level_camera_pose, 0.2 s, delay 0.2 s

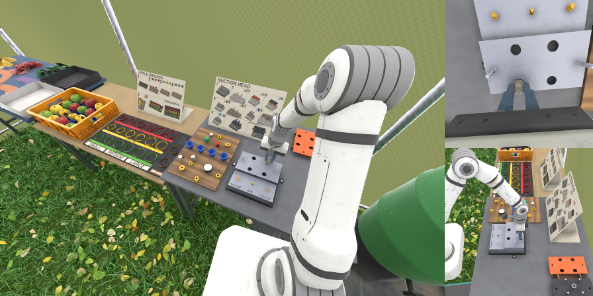R 229 642 469, 0 100 -1, -91 0 41, 19. Base. Camera 737, 0 76 64, 100 0 0
R557660367500600499409500541019 B500500500

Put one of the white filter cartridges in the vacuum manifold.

R557663367500600499409500541000
